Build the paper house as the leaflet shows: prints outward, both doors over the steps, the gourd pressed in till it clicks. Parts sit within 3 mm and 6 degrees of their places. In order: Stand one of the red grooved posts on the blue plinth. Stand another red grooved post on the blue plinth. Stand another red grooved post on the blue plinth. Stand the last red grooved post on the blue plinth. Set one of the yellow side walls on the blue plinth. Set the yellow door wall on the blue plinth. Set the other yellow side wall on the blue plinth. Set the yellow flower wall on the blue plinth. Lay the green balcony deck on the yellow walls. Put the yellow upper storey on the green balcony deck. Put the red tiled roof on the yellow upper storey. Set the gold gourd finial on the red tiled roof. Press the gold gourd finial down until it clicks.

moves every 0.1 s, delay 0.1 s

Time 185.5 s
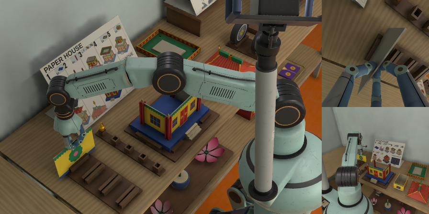C547 R424825506504600496579495439000t500494646i506506644m495506645e507742509

Rt500525483
hold
R500500499
Ri479481480m522479477
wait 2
R500496500
R500491500t500526482i479481480m521479478
R500483500
R500477501
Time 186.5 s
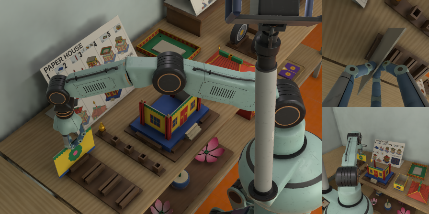C547 R424822506504600496579495439000t500493646i506506644m495506645e507741509

R503472504500506500500i480480481m521478479
R508470508500514500500
R515470514500521500500
R522471518500527500500
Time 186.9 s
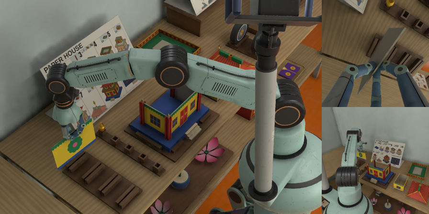C547 R427810509503600496570495428000t500493646i506506644m495506645e512730511

R525475520500530499500
R525479521500532499500i481480481m520478479
R524482520501532500500
R523484519501531500500
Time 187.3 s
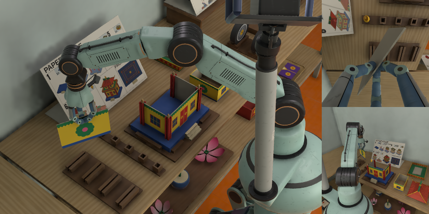C547 R437799518501600495530495405000t500493646i506506644m495506645e522713516

R522486518500531499500i482480482m519477480
R521487518500531499500
R521488518501532499500
R522488518501532499500
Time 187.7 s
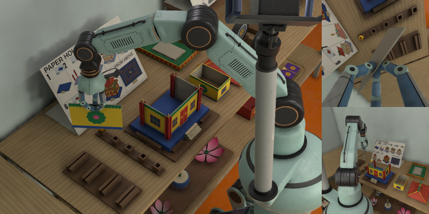C547 R447793526499600496483496402000t500493646i506506644m495506645e531704519

R521489517500531499500
R520490517500531500500t500527481i483479482m518477480
R521490517501532499500
R522490517501532499500
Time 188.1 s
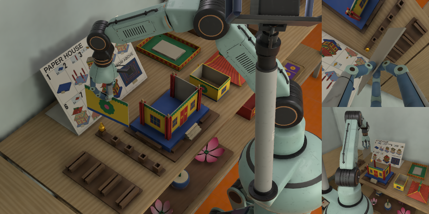C547 R456789533498600498439497421000t500493646i506506644m495506645e540697521

R522490517500531499500i484479483m517476481
R522491517500531499500
R522491518500532499500
R522491519500532499500
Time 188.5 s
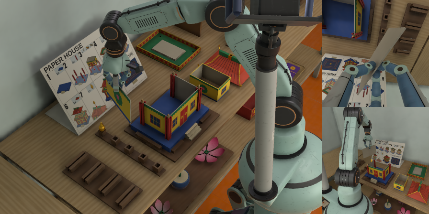C547 R466784541498600499409498458000t500493646i506506644m495506645e548692523

R523491520500532499500
R524492520501532499500i485479484m516476482
R526492521501532499500
R528491522500532499500
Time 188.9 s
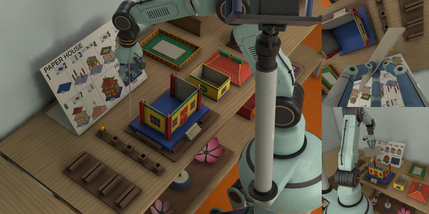C547 R476781550499600501400499506000t500493646i506506644m495505645e556687524

R530492524500531499500
R531493526500530499500
R532495527500525499500i486478484m515476482
R531498525500519499500
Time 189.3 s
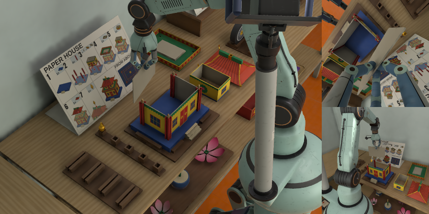C547 R489777561500600501413500550000t500493646i506505644m495505645e564684525

R523504518500511499500
R514509511
R506509505
R501507501
